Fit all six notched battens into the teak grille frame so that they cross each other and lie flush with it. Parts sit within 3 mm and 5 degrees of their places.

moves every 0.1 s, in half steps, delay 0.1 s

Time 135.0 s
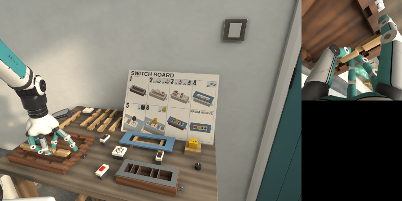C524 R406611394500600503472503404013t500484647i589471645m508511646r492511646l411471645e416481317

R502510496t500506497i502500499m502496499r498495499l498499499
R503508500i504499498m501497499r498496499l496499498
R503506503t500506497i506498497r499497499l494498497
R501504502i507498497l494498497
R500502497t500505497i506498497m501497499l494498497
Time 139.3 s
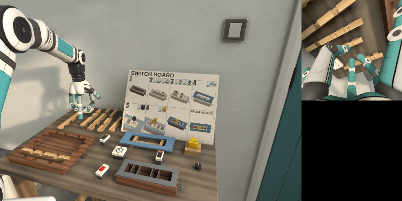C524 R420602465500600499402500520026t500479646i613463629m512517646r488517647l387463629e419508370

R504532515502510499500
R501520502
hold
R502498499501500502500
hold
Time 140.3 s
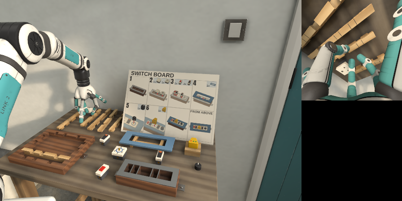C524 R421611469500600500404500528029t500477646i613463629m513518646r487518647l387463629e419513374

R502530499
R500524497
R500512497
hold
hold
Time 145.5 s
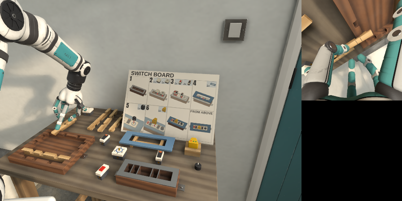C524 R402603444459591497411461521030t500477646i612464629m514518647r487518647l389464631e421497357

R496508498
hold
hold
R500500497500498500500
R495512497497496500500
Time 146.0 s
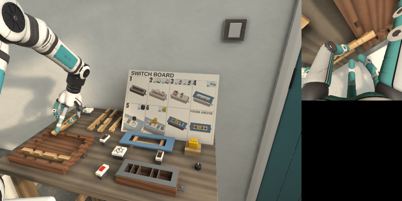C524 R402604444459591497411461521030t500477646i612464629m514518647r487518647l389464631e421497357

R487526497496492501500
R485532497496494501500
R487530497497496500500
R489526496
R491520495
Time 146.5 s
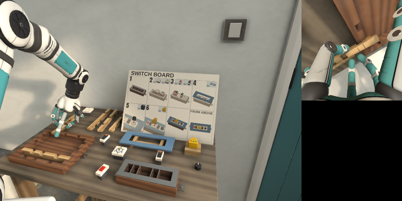C524 R398612444459591492410461518030t500477646i612464629m514518647r487518647l389464631e420501362

R495512497
R499502498
hold
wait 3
Rt500503500m497497500r502497500
Rt500505500m497496500r503496500
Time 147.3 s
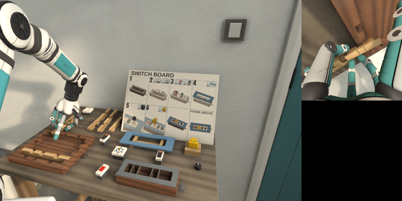C524 R397614443459591492410461518029t500478646i612464629m513518647r487518647l389464631e419501362

Rm497495500r503496500
Rt500505500m497495500r503496500
Rt500505500m496495500r503496500
Rt500505500m496495499r503495500
Rt500499500m499499499r504495500
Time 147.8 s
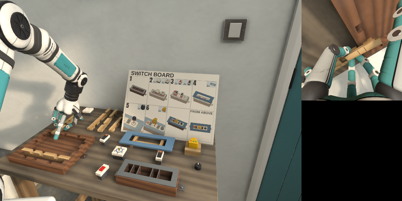C524 R397614443459591492410461518016t500484647i612464629m509513648r491513648l389464631e419501362

Rt500504498m498496498r502497498l499500499
Rt500508495i496501504m497494496r503496496l501500501
Rt500510495i494502505m497494496r502496496l505502504
R506490498i494502505m497494497r502495497l507502506
R513476500t500508496i494502505l506502505
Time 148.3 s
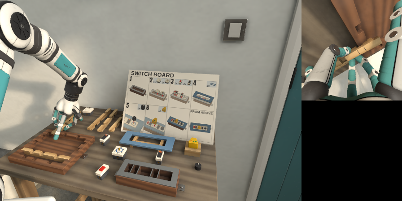C524 R398614443459591492410461518013t500484647i607465634m508512647r492512646l393465635e420501362

R520454496498502501500i494502505m498493497l506502505
R525432490497506500500i494502505r501494497
R522430477496508498500i494502504
R510446458496508498500
R487468441500508484500
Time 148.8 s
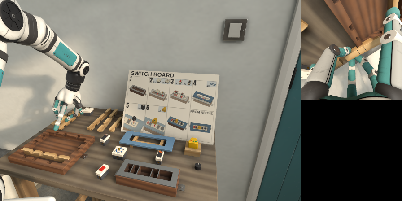C524 R402599438460591492410462524013t500484647i599468641m508512647r492511646l399467639e421494353

R465486420505506465500i496501502m499493497l501500501
R448500403507504455500i495502503
R442508395507504455500
R448520405506504464500i496501502r500494498
R462532428504504476500
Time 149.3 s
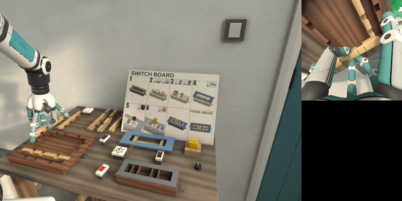C524 R390600414494600500404494527013t500484647i593470643m508512647r492511646l400467640e412484330

R477540457501502489500
R491542479499500496500i498501501m499493497
R499532493
R502514499
R502500499i498501501m500493497
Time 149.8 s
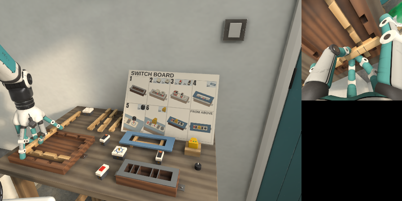C524 R387609408500600500404500528013t500484647i591471645m508512647r492511647l400467640e410485331

hold
hold
hold
R502504499500498500500
R502512499500496500500t500507496i502499499m501494498r499495498l499500499
R502512499t500506497i504498498m501495499r498496499l498500499
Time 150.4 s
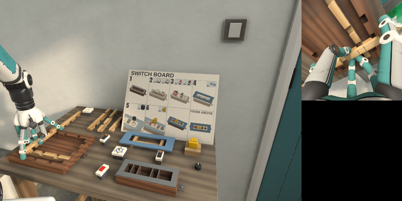C524 R387611408500600500404500527013t500484647i589471645m508511647r492511647l400468640e410485332

R503506497i506498497m500496499
R502504499i506498496r499497499
R501504502i506498496l497499498
R500504500t500506498i505498497l496498497
R500504497i505499497
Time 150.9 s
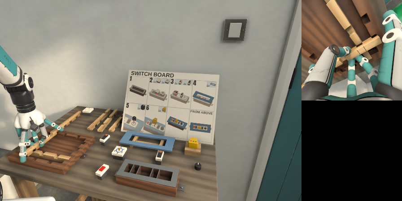C524 R387613409500600500404500526014t500483647i598468640m508512647r491512647l396467637e409485333

R503504495i504499498l497499498
R506504495i503499498r500497499
R503502497m500496499
R500502500t500505497l498499498
R501502502i501500499
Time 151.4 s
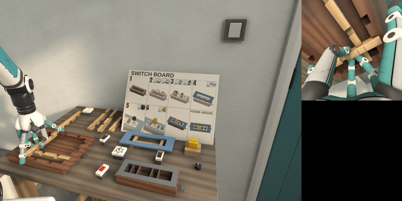C524 R387614408500600500404500526014t500484648i602467638m508512648r491512647l395466636e409486334

R506502501m500496498
R503502500
R499504498
R502504499
R506504498
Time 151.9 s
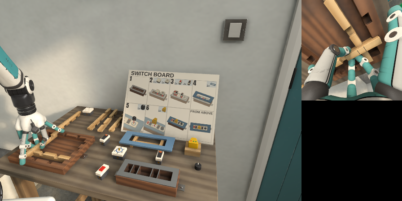C524 R387615409500600500404500526014t500484647i603467637m508512647r491512647l396466637e409486335

R503502497
R500502497
hold
hold
R503500497
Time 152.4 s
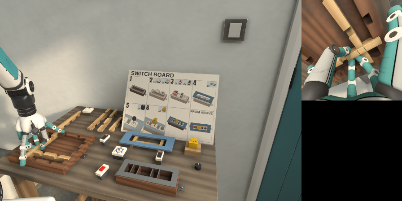C524 R387616408500600500404500526015t500484647i603467637m509512647r491512647l395466636e409486335

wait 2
Rt500503499m500498499r500498499l498500499
Rt500501500m500499500r500499500l499500500
Rt500499500m501500500r500501500
Rm501501500r499501500l501500501
Rt500499500
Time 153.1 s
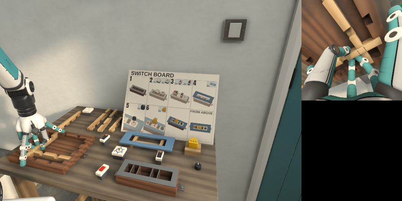C524 R387616408500600500404500526017t500482647i603467637m509513647r491513647l394466635e409486335

Rt500499500m502501500r499501500
Rt500496500m504504500r497503500
Rm504505500r497503500l502500501
Rt500498500m505505501l502500502
Rm505505501l500499500
R500494497l498499498
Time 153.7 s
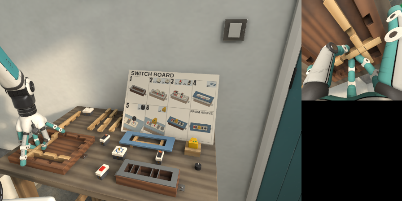C524 R387616409500600500404500526024t500479647i603467637m510516646r488516647l394465635e409486335

R500480497m505504502l500499499
R504460502501504502500m505503502l502501502
R512440508501514502500i502499499m502501501r500501500l499500499
R522432518500530500500t500500499i505498496m499498499l494499495
R537434532500550500500t500501499i507498495m498498499r500500499l493498494
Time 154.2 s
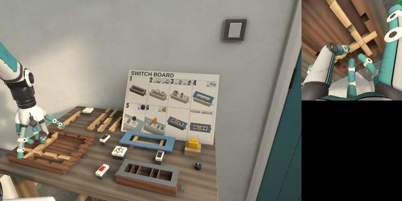C524 R389604410500600500407500538028t500479647i605466636m515519648r488517647l395466636e411484329

R547448542500566500500i506498495m498498499l493498494
R550466545500572500500i505498496
R551484543500572500500m499499500
R552494545498572501500i503499497l499500499
R552498545498574501500l499500499
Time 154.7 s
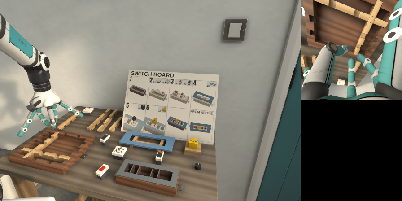C524 R402596423499600500450500587025t500479647i611464631m513517647r488516646l388464630e414485334

R553500542500574500500
R553502542501572502500
R553502542501572502500
R551502543500574503500
R551504543500574503500
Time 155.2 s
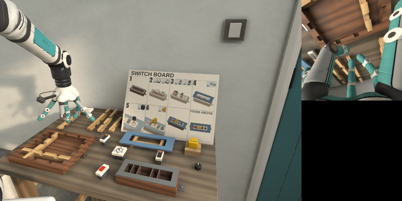C524 R416597435497600500518500598025t500480647i611464631m512517647r488516646l387464629e417489343

R553504542500572503500
R553502542498572504500
R551502543498572504500
R551504543498572504500
R551506543498572504500
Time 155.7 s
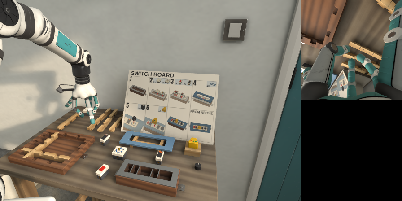C524 R430598447494600501577504564025t500480647i611464631m512517647r488516646l387464629e423495354

R553506542497574505500
R553506542495574504500
R551506543497572503500
R546510540497568503500
R541514534496558501500
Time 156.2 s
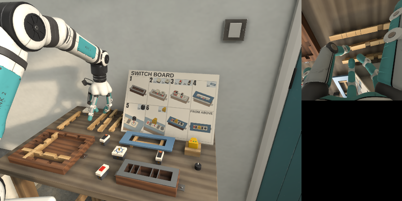C524 R444601459491600502600509500025t500480647i611464631m512517647r488516646l387464629e430504364

R529522526497542500500
R514530514500524500500
R504528505500510500500
hold
hold
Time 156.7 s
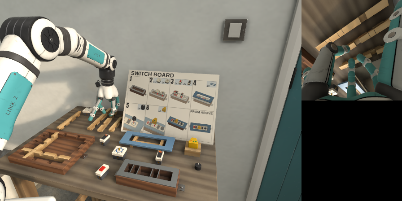C524 R448607463491600502597509478025t500480647i611464631m512517647r488516646l387464629e432509369

hold
hold
hold
R499514498t500498500m500501500r499501500
R497528500m501502500r499502500
R497534500t500498500
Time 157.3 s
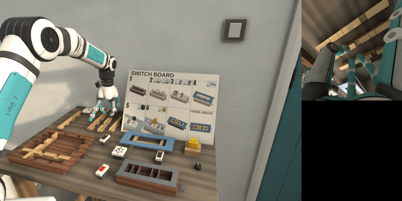C524 R448610463491600502597509479026t500479647i611464631m512517647r487517646l387464629e432510370

R497532500
R497530497
R499524498
R499512498
hold
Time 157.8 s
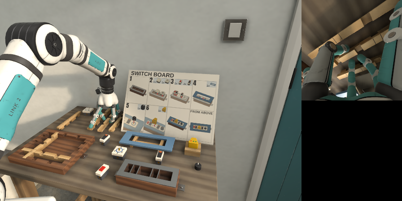C524 R447618464491600502597509479030t500477647i611464631m513519647r487518646l387464629e432513372

hold
hold
Rt500504500m498496500r502498500
Rt500505500m497495500r503496500
Rt500505500m496495499
Rt500505500m496495499r503496500
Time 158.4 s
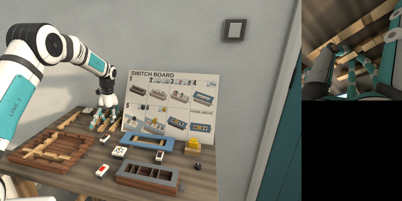C524 R447618464491600502597509479021t500482647i611464631m511515647r489516647l387464629e432513372

Rt500505500m496495500r503496500
Rt500501500m499498500r503496500
Rm501500500
Rt500505497i501500499m498496497r501497498l501500501
Rt500510495i499500501m496494496r502496496l505501504
Rt500512494i495502504m495492495r504494495l506502505
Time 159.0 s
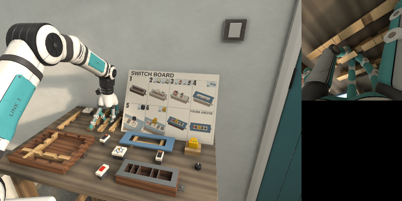C524 R447618464491600502597509479015t500484647i611464631m509513647r491512647l388464630e432513372

R500490497i493502506l506502505
R503472497t500509495i494502505r503493497l506502505
R500450490500496500500i494502505m496491496r502493497l506502505
R492432478502488499500t500509495l506502504
R477430459504472499500m497492496l506502504
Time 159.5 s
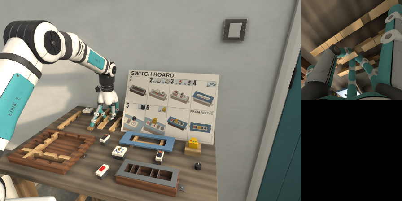C524 R447610462491600502598509481013t500485646i602467638m508512647r492512646l397466637e431508368

R459442438503454497500i498501501l506502504
R444462422502442496500m497492495l507502504
R436480416502436493500
R434490414502432493500i496501502l505502503
R433494415501432494500i495501503m498491496r502493497l504502502
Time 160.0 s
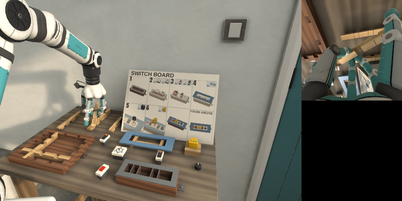C524 R433600444495600502595504530013t500485646i599468640m508512646r492512646l406469643e423492349

R433494415499432493500i495502503l504501502
R434496414499432496500i496501502
R434500414499432498500
R436504416499432498500i497501501r501493497
R442516423499440498500
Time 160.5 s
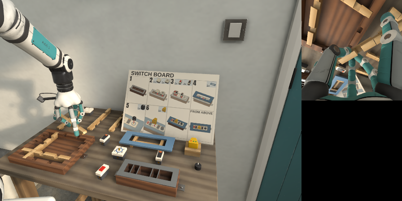C524 R415599421499600501557500582013t500485647i593470644m508512646r492512646l410471645e416484331

R455530439499452498500i497501501
R473540460498468501500
R488540482498486501500
R498530494
hold
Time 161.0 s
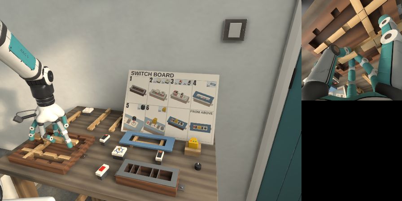C524 R406609409500600500528500596013t500485647i589471645m508512646r492512646l410471645e415484329

hold
hold
hold
R502502499497500503500m499492496r500493497
R502508499494498502500t500507496m500493497r499495498
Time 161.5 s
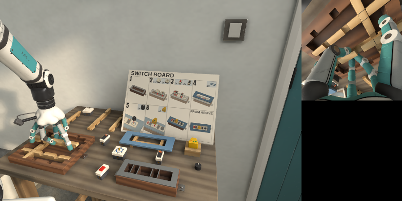C524 R406610409499600499528501596013t500485647i589471645m508512646r492512646l410471645e415484330

R503508500t500506497i501500500m501494498r498496499
R503506497498500501500i503499499m501495498r498497499l498500499
R502504499t500506498i504499498m501496499l496499498
R501504502t500505498i505498497l494498497
R501504502i506498497m500496499r499498500l493498496
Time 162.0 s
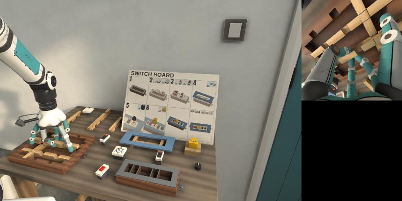C524 R406612410499600497528503596015t500484647i593470643m509512647r491512646l407470643e414485333

R503506497i506498497l494498496
R503504495i505498497m500496498l495498497
R502504493i503499498l496499497
R502502499i503499498m500497499l497499498
R501502502m500497499l498499498
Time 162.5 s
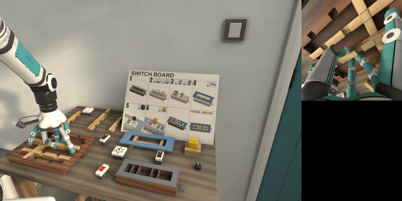C524 R406613409499600497528503596015t500484647i600467639m509512647r490513647l400467639e414485334

R500502500
R497502497t500504498i502500499l498500499
R499502498l498500499
R501502502i501500499
R503504500i501499499
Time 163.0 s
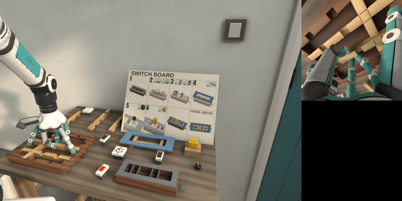C524 R406614410499600497528503596016t500484647i603467638m509513647r490513647l397467637e414486335

R502504496
R502504496
R502502499
hold
hold
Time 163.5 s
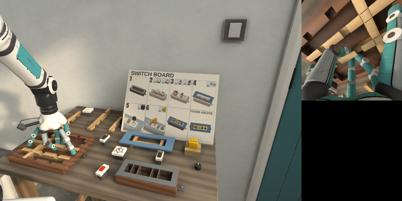C524 R406616409499600497528503596016t500484647i604466637m509512647r490513647l397467637e414486335

hold
Rt500502499m500498499r500499499
Rt500501500m500499500r500499500
Rt500499500m500501500r500501500
Rm501501500r499501500
Rt500499500m501501500r499501500
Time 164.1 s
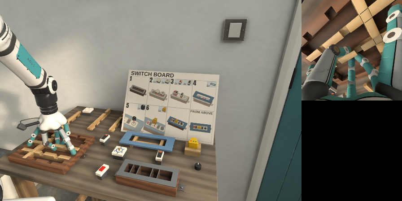C524 R406616409499600497528503596018t500482648i604466637m509514647r490514647l397467637e414486335

Rt500499500m501501500r498501500
R502500499t500496500m503503500r497503500
hold
hold
hold
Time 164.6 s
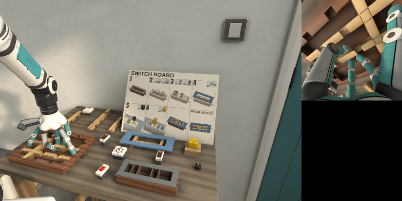C524 R406616410499600497528503596026t500479648i604466637m512516647r487516647l397467637e414486335

R503490497
R503476497503500500500
R504456502504504499500i503499498l497499498
R512434508504510499500t500501499i506498495r501500499l494498495
R526428522503522497500i506498495m500500499l493498494
